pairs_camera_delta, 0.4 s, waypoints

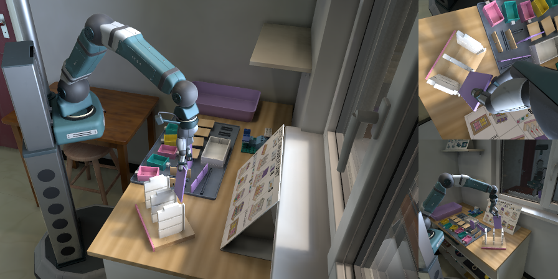R -67 88 1090, 16 98 -11, -13 13 98, 0, tips 39 51 118, 21 49 122, 5 40 64. Base. Camera 948, 5 -82 -56

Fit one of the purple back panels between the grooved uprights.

position x=+0 y=+4 z=+3 rotation rx=+0.1 ry=+0.0 rz=+0.0 thumb thumb_x=-2 thumb_y=+1 thumb_z=+0 index index_x=+0 index_y=+0 index_z=+0 middle middle_x=+0 middle_y=+1 middle_z=+1 | base forward=+0 left=+0 turn_left=+0.0
